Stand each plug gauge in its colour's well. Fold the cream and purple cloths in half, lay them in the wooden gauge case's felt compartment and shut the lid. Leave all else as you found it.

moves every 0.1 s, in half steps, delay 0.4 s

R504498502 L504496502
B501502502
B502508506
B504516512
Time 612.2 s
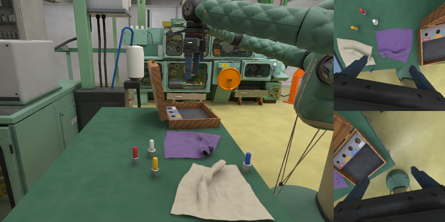C518 R553536591500600500532500595110e634498687 L526535449500600500532500595110e624504372

B506524519
R500496494 B508532525
L500500496 B509539530
B510544534
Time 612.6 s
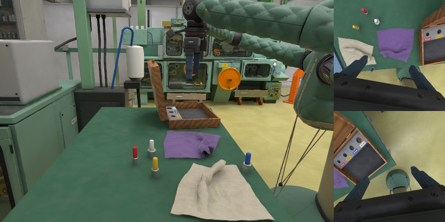C518 R552536588500600500531500595110e632498685 L526534446500600500531500595110e625504370

B511549538
B512552540
B512554542
B512554543
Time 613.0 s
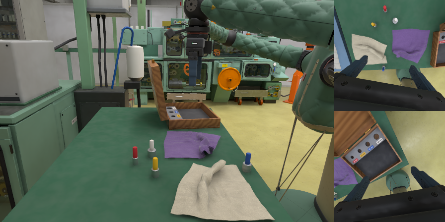C518 R540536561500600500524500597110e616498667 L526535418500600500524500597110e630504353

B512552541
B512551540
B511546536
B510542533
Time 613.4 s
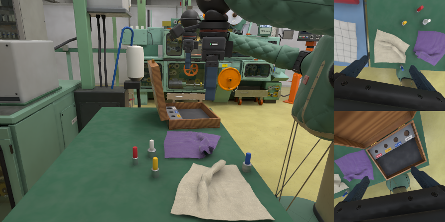C518 R528536521500600500512500599110e591498635 L530535376500600500512500599110e640504324

B508534527
B506529523
B505520516
B503512509
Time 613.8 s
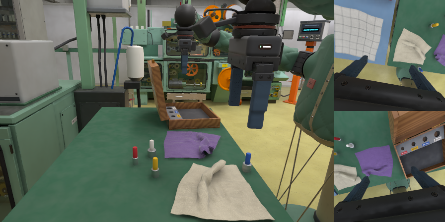C518 R520536481500600500501500600110e571498601 L538535338500600500501500600110e654504297

hold
hold
hold
hold
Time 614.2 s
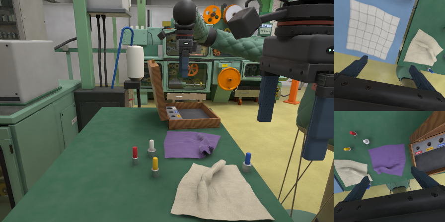C518 R519536460500600500496500600110e561498581 L544535318500600500496500600110e663503283

hold
hold
hold
hold
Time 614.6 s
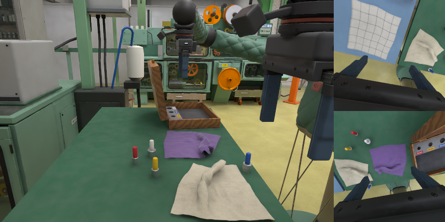C518 R518536460500600500495500600110e560498579 L545535318500600500495500600110e664503281

R490514492500498504479
R476534478500498508460 L502496502
R460558462500496512462
R452568452498496514462
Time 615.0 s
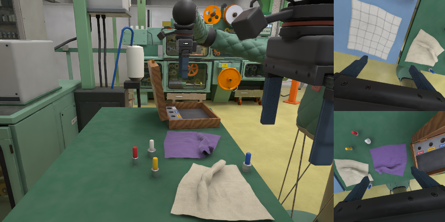C518 R518536459500600500495500600110e560498578 L545535317500600500495500600110e664504281

R448574450498494516500
R446574450498494518500
R446574452498494518500
R448572450498494516500e480534442
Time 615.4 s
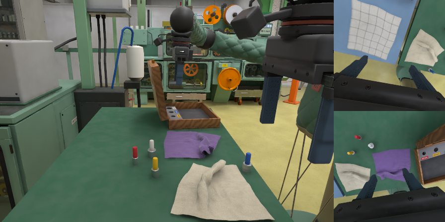C518 R512544454494600500493499600057e557500574 L544535317500600500495500600110e664504281

R446574450496494516500e480538440
R448572450496496518500e482540442
R454576458498496516500e482552444
R466576468498496512500e486548454
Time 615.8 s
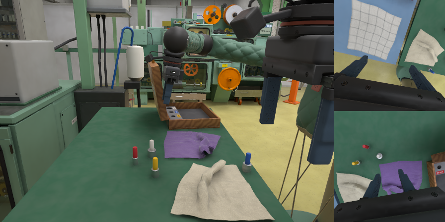C518 R501560443484599499490500599046e553508565 L544535317500600500495500600110e664504281

R478568480498496508500e488546462
R490548492
R500524498
R502506500
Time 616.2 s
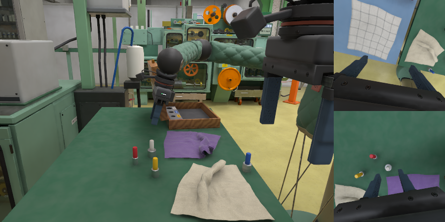C518 R491576433474596497486500599046e550514555 L544535317500600500495500600110e664504281

L504496502
hold
hold
hold
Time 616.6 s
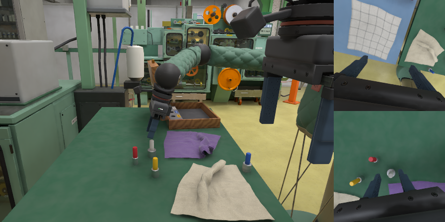C518 R488585431471596496485500599046e549520552 L544535317500600500495500600110e664504281

R504494504
hold
R504494502
hold
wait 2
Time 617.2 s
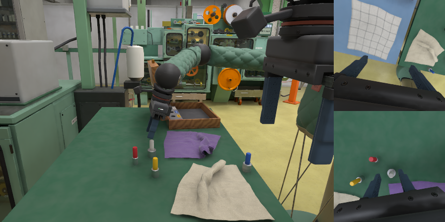C518 R488585431471596496485500599046e549520552 L545535317500600500495500600110e664504281

R502514502
R500534502
R500550502
R500554502500500502490
R502544502
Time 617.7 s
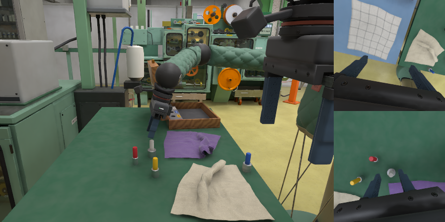C518 R489585431471596496485500599046e549520552 L545535317500600500495500600110e664504281

R504532502500500500460
R502514502500500500460
R502506502
hold
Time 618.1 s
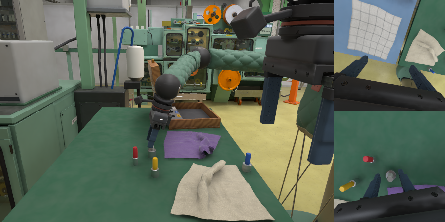C518 R488596431471596496485500599046e549525552 L544535317500600500495500600110e664504281

hold
R502480502 L486510526500500502479
R502454502 L472522550500498506460
R502418502 L460532576500498508460
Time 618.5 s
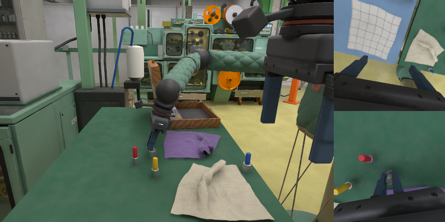C518 R488598431471596496485500599015e548527551 L545535317500600500495500600110e664504281

R508396506 L454536588500496510460e438466524
R516386518 L448540596498496510462
R524386532 L444544598498496510500
R536404550 L444544596500498510500e418472536
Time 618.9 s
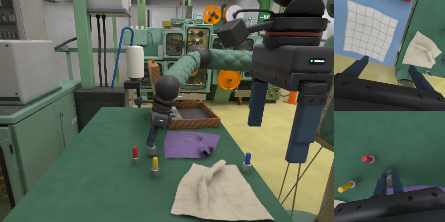C518 R488593431471596496485500599015e549525552 L540539323498600500495500600095e661502282

R548420562 L444544596502498510500e418470540
R552432578 L446544596500498510500e416480540
R552442590 L446544598500496512500e410504538
R546460598 L446544596500496512500e408512540
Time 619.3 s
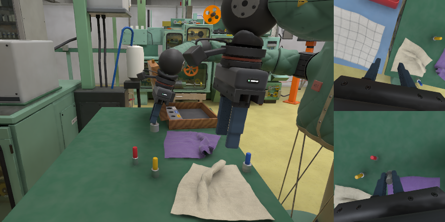C518 R492571435471596496485500599015e550514556 L529548342492600499492501600046e649496287

R538472604 L444546596500496512500e406504548
R527486610 L444544594500498510500e406496556
R519498614 L444544594500498510500e406496562
R513510616 L444544596498498512500e406498566
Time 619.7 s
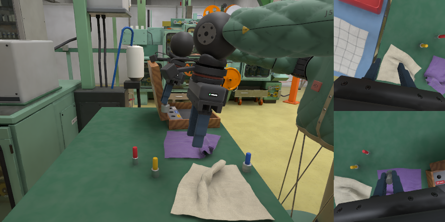C518 R502559451471595496485500599015e555507572 L517558362485599498490500599046e635492294

R507516612 L446544592498496512500e408502568
R505518612500502500500 L450552586500496510500e410512568
R505518614 L456558576500498508500e418516564
R507518612 L472558552500498506500e438522548
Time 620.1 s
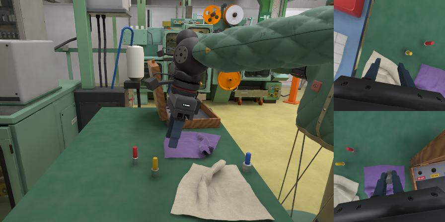C518 R506557471471595496485500599015e564507593 L506567378479598498488500599046e617491304

R505518612 L488550526e458524530
R507518612 L498530508
R505516612 L502508502
R505518610e560524562
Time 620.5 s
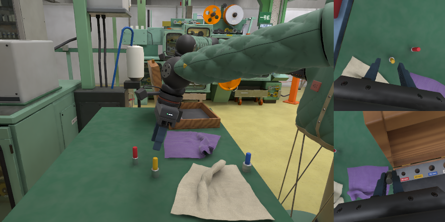C518 R507561494471596496486500599015e575511612 L495578396473596496486500599046e602491315

R505520612e560522556
R505518610e560522552
R505518610e562522550
R505518610e562520546
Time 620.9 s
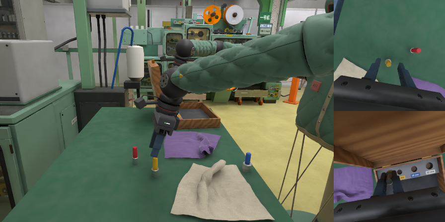C518 R508566520471595496486500599015e588516628 L493585400471596496485500599046e597494318

R504520608
R500532594
R494544572
R490550542
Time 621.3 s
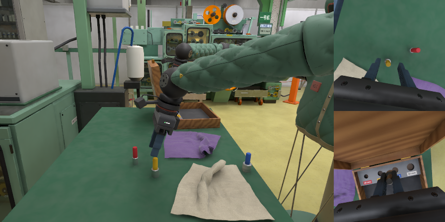C518 R508571543471596496486500599015e603519642 L493585400471596496485500599046e597494318

R488546520
R492524502
hold
hold
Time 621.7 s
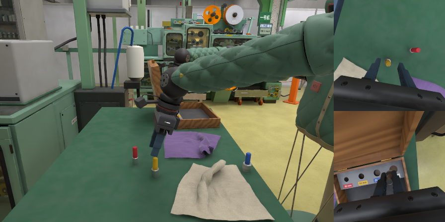C518 R507579561471596496486500599015e615524650 L493585400471596496485500599046e598494318

R504494498
hold
hold
R500494496 L502498496
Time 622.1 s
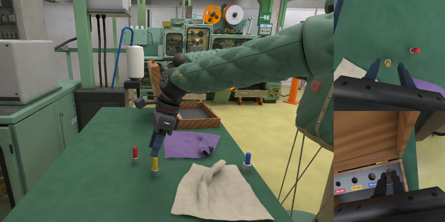C518 R506584562471596496486500599015e615527650 L493585400471596496485500599046e598494318

R500494494 L504496494
hold
hold
hold
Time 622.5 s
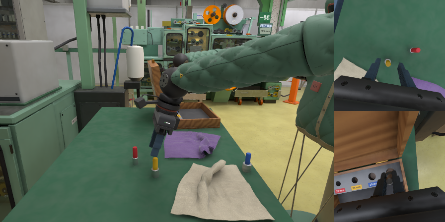C518 R506584562471596496486500599015e615527650 L493585400471596496485500599046e597494318

R502512498 L502514500
R502528498 L500534500
R502534498 L500552498e476526512
R502528498 L500554498500500502490e476524514
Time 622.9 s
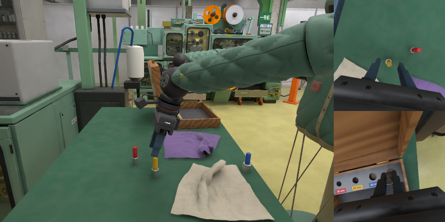C518 R506584562471596496486500599015e615527650 L494585399471596496485500599046e598494318

R504522498 L502544498
R504516498 L504530498500500500460
L504516498
L502508498
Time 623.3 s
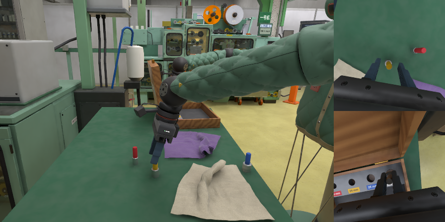C518 R506590562471596496486500599015e615528650 L493593399472596496485500599046e596497318

R502496498
hold
hold
hold
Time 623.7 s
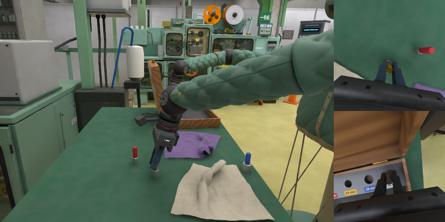C518 R506593562471595496486500599015e615529650 L493598399471596496485500599015e595499319

R502504498 L502482498
R502512498 L502454498e498488506
R502512498 L502416502e504472506
R504504500500500500517 L506394510e506458510
L512398538e494460522
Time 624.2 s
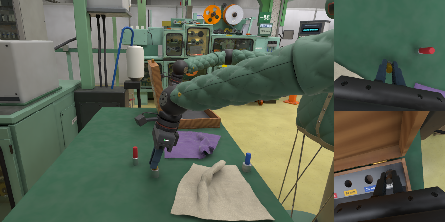C518 R506593562471596496486500599015e614529650 L493598399471596496485500599015e595500319

R504496500 L518420568e478462540
R502494498 L522460594e458476556
R500490498 L522484608e448484566
R502468498 L523502612e444490572
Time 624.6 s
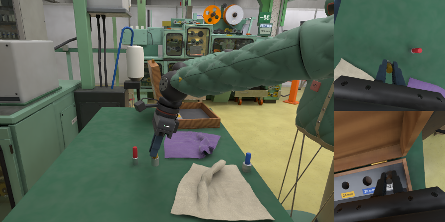C518 R506596562471596496486500599015e614530650 L493585400471596496485500599015e597494319

R508442502500502500517 L525504614e442494578
R524418514500506498500 L525502614e444496580
R540412530500512496517 L525500612e446496582
R546426556500522492500 L525502612e446498586
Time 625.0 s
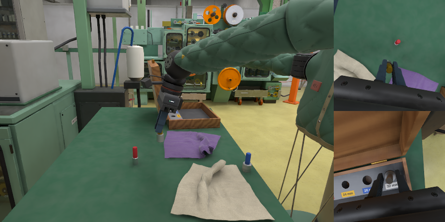C518 R506596562471596496486500599032e614530650 L497574418471596495485500599015e592487327

R546444578500532490500 L523502612e448500590
R546456588500536488500 L521500614e450502594
R548458588500538486500 L519500616e452504598
R546456586498538486500 L519496612e456504598
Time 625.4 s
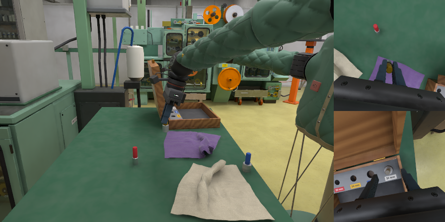C518 R510582565472596497490500600066e619526652 L501576441471596495485500599015e582483342

R546456584498536488500 L519496610e460506598
R548456584498536488500 L519492610e464506602
R546456584496536488500 L519492612e466508604
R548456588496538488500 L519492616e467510610
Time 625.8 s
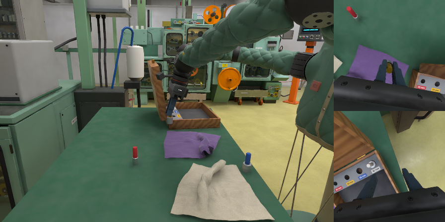C518 R519572582480598502514501599066e631525658 L505576466471596495485500599015e573481360

R546460586494538488500 L517492614e474512608
R546464584494538488500 L517494614e477514610
R544474576494534490500 L517496612e479518610
R532500556496524492500 L514508604e482524606
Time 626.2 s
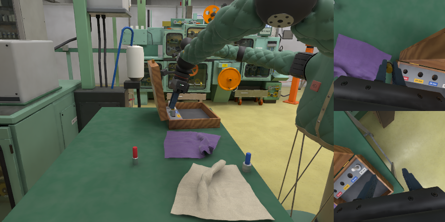C518 R528564600489599504540501592066e642525662 L509576489472596495485500599015e567480379

R520522530498514496500 L508522590
R508522508500506498500 L496538554
R502506500 L490540524
L492528502
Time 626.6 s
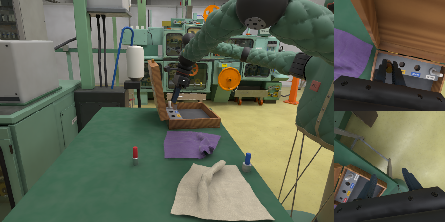C518 R537558618498600501562501578066e653526665 L512575513472596495485500599015e563481400

hold
R504496498
hold
hold
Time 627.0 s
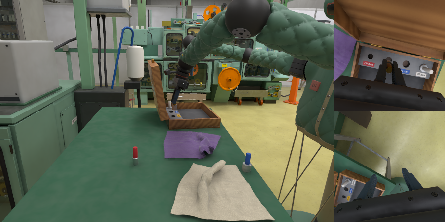C518 R539562622500600500567500574066e656527666 L511583526472596495485500599015e560487413

hold
hold
L500496496
hold
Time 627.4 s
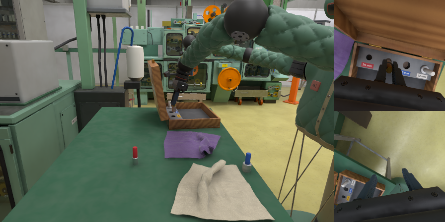C518 R539561622500600500567500574066e656527666 L511584526471596496485500599015e560488413

hold
hold
L502512500
L500528502e492526522
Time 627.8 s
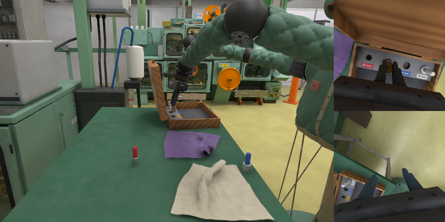C518 R539562622500600500567500574066e656527666 L511584526471596496485500599015e560488413

L500534500
L502526500
L504520498
L504514498
L502506498
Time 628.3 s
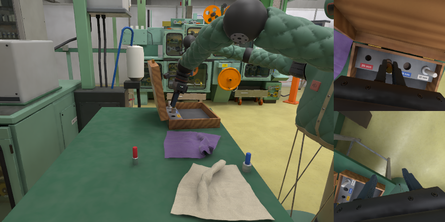C518 R539561622500600500567500574066e656527666 L511587526471596496485500599015e559489414

L502500498
hold
hold
hold
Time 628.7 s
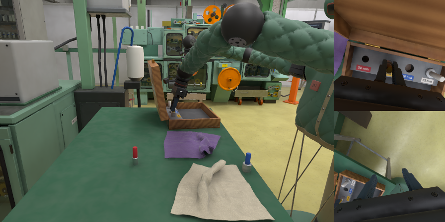C518 R539562622500600500567500574066e656527666 L511592526471596496485500599015e559492415

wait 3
L504504498
L504512498
L502514498
L502508500500502500517
hold
L502496498
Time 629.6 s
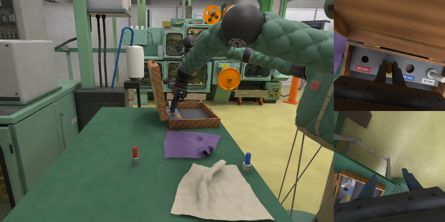C518 R539561622500600500567500574066e656527666 L511593526471596496485500599014e558493415

L502494498
L502488498
L504468498e504490510
L506444494500500500514
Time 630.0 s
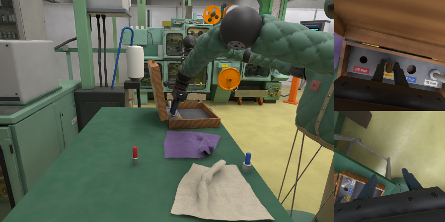C518 R539561622500600500567500574066e656527666 L511596527471596496486500599031e558494415

L514426480
L518424458
L508446426e510474440
L494470402e508486422
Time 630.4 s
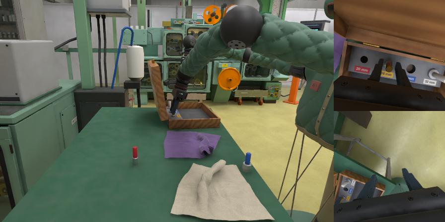C518 R539562622500600500567500574066e656527666 L511594526471596496486500599031e558492415

L487488390e508498416
L485490390e510502416
L485490388e514502412
L487488390e516504416
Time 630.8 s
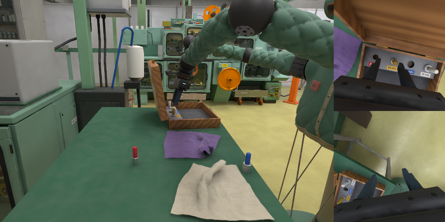C518 R539561622500600500567500574066e656527666 L513580519471596496486500599045e562484405

L487488390e518506418
L485488390e520508418
L481490390e522508422
L476492392e522514428
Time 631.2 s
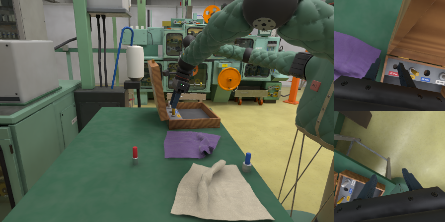C518 R539562622500600500567500574066e656527666 L510578496471596496486500599045e565481385

L468492392e522518430
L462494394e520522436
L458496400e516522446
L452498402e514524452
